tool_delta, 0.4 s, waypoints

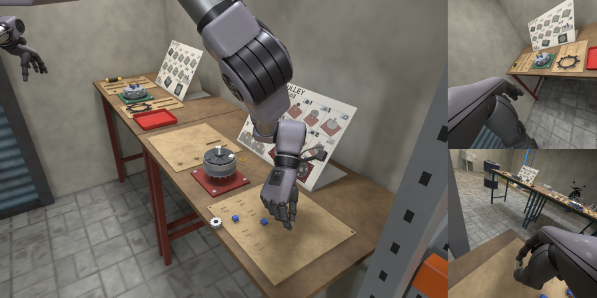R 166 524 538, 24 96 -16, -62 3 -78, 5, tips 14 32 124, 21 59 125, 5 45 63, -12 43 56, -28 40 51. L -776 334 1184, 0 100 0, -6 0 -100, 96, tips 15 12 123, 26 -105 124, 5 -106 125, -16 -106 122, -40 -102 103. Base. Camera 594, 0 50 87, 100 0 0

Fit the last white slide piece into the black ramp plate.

R442497457478509586495t502511497i499489496m500500500r500500500l500500500 B500500500
